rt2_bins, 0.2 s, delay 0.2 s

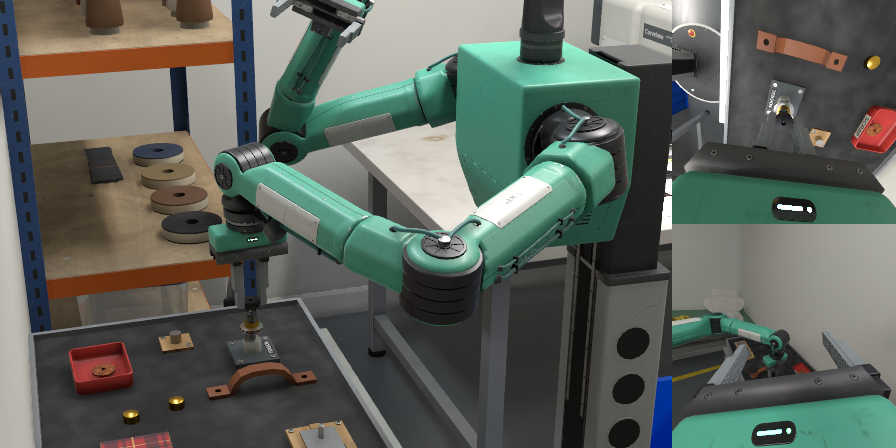R 448 -31 477, 53 84 -11, 81 -46 36, 110. L 593 190 104, 0 -1 -100, 99 15 0, 24. Camera 792 1690 817, -20 -91 -37, -98 22 -1

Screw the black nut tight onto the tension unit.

0 128 128 128 128 128 128 0 128 128 128 128 128 44 224
